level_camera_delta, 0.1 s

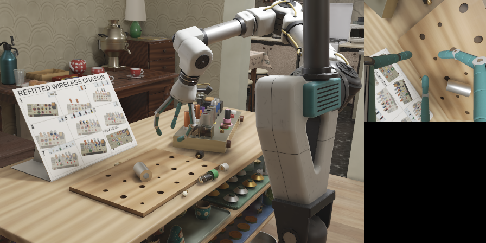R -24 421 1335, -24 91 34, -15 31 -94, 61, tips 0 -37 200, 32 19 199, -32 18 200. Base. Camera 548, 1 28 96, 100 -3 0

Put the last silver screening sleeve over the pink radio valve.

R469510432520469495502t500499500i500500500m499500500 B500500500
